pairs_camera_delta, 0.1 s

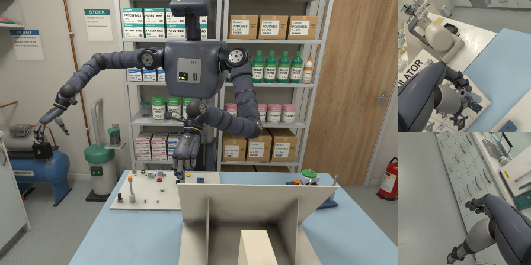R -680 19 1108, -1 93 36, -70 25 -67, 96, tips 15 -12 123, 21 106 124, 4 106 125, -13 107 122, -28 104 102. L -59 138 793, -2 93 36, 30 -34 89, 9, tips 15 -35 124, 24 -57 125, 6 -61 125, -10 -43 56, -22 -42 51. Base. Camera 615, 1 -93 -37

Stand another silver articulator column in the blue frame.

R: position x=+0 y=+0 z=+0 thumb thumb_x=+0 thumb_y=+0 thumb_z=+0 | L: position x=+53 y=-6 z=-18 rotation rx=+0.4 ry=-8.5 rz=-3.9 grip=-9 thumb thumb_x=+1 thumb_y=-12 thumb_z=-4 index index_x=-1 index_y=+6 index_z=-2 middle middle_x=+0 middle_y=+7 middle_z=-3 ring ring_x=+0 ring_y=+0 ring_z=+0 little little_x=+1 little_y=+1 little_z=+1 | base forward=+0 left=+0 turn_left=+0.0
